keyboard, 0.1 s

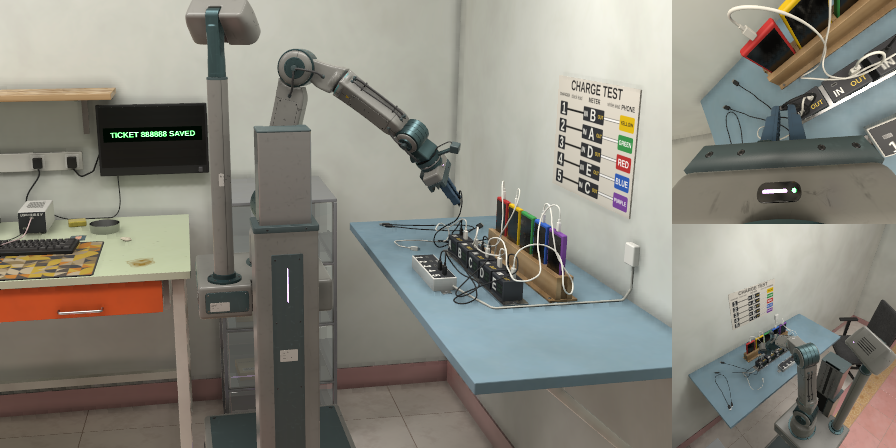R 326 507 2212, 57 80 20, -23 39 -89, 11. Base. Camera 670, 0 25 97, 100 0 0

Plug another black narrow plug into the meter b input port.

> d2 f3 s15 k4 q4 l1 x11
